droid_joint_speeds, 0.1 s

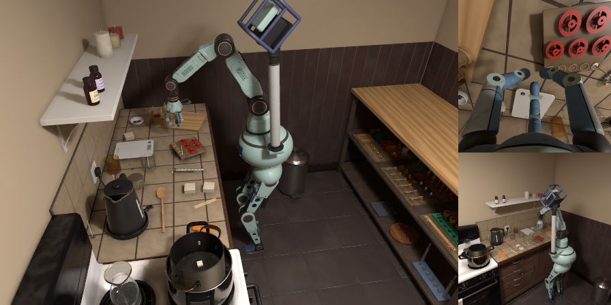R joints 3 19 107 0 50 -80, 464 -27 1049, 1 -1 -100, 22 98 -1, 19, tips 0 -17 146, 15 9 147, -15 9 146. Torso joints 315. Base. Camera 328 1704 2034, -8 -81 -57, -99 11 -2

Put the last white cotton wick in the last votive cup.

[-0.50, -0.07, 0.11, -0.06, -0.03, 0.53, 0.87, 0.000, 0.000, 0.000, 0.000, 0.000, 0.000, 0.000, 0.000, 0.000, 0.000, 0.000, 0.000, 0.00]
